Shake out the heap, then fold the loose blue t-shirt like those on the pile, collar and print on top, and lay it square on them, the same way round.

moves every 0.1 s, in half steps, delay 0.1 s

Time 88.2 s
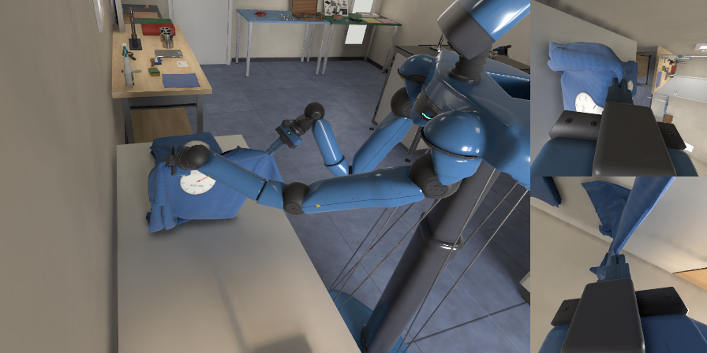C536 R523676526436576488564545438002e609695524 L434677496445558560492425566004e542655437

R498500512 L496498512 B497505500
R497498510 L497498508 B498504500
R499498509 L498498505 B498504500
R500500506 L498498505 B498503500
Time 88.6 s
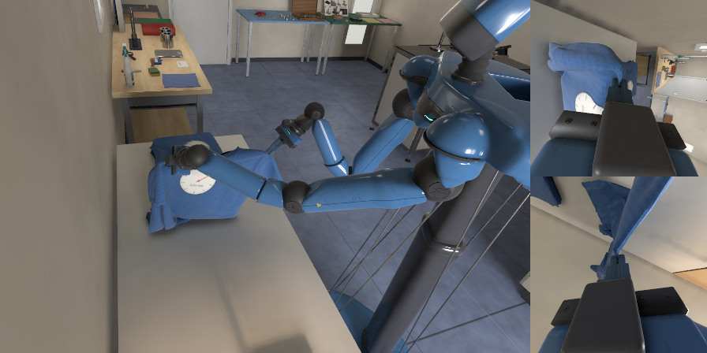C536 R523676526436576488564545437002e609695523 L434676496445558560493425566004e542653436

R502500504 L500498504 B499502500
L499498503
hold
R501500502
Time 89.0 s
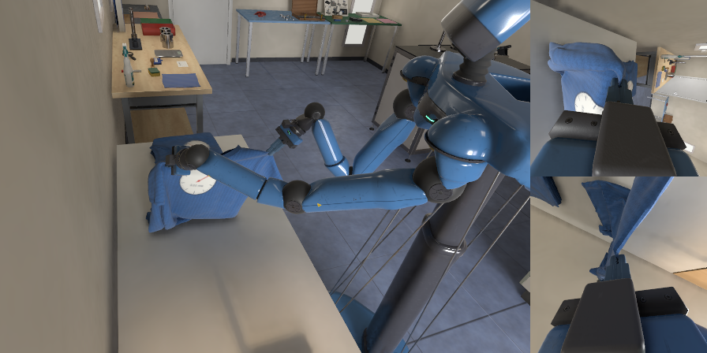C536 R523676526436576488564545438002e609695522 L434676496445558560493425566004e542652435

L500500500
hold
hold
hold
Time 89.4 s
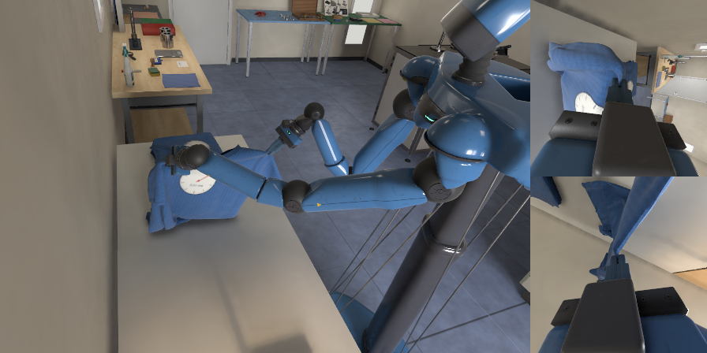C536 R523677527436576488564544437002e609695522 L434676496445558560493425566004e542652435

hold
R500500500
hold
hold
hold
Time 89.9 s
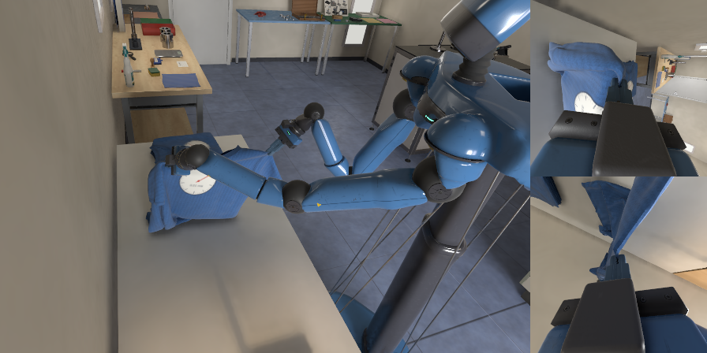C536 R523677527436576488564544437002e609695522 L434676496445558560493425566004e542652435

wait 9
R502506495501500497500 L502506495497500499500
R505514491504498494500 L505514487495500498500
R508520484506498493500 L507522480495498498500
R511526478504498494500 L508526477495498498500
R512534471503498492500 L510534472495500498500
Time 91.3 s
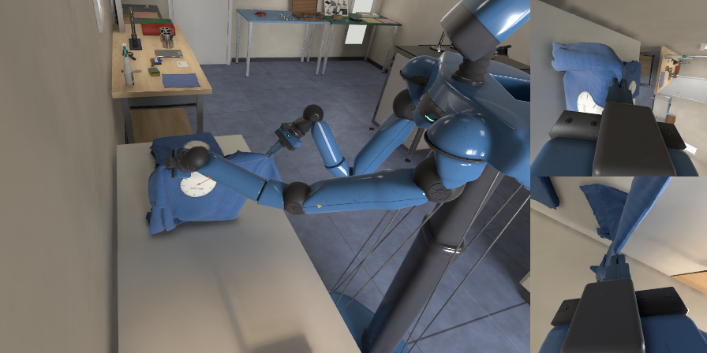C536 R524680525438578489566544439002e610695521 L435679494446561558491427568004e543654434

R514542466503498492500 L513542464495500498500
R518550460503498492500 L516548459497498497500
R520556453505498491500 L516554455495498498500
R519556451505498491500 L516556450495500498500
